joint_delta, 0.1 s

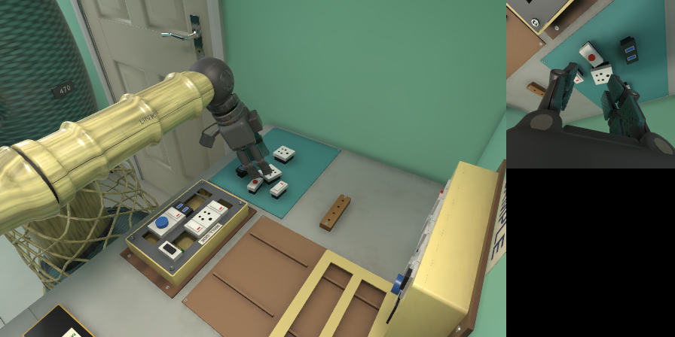R joints 88 34 88 114 -107 -71 -122, 708 38 873, 29 25 -92, -43 90 11, 50. Torso joints 568. Camera 924 -485 1321, -31 70 -64, 93 37 -4

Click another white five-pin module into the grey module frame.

R505479493470529546294500 T497
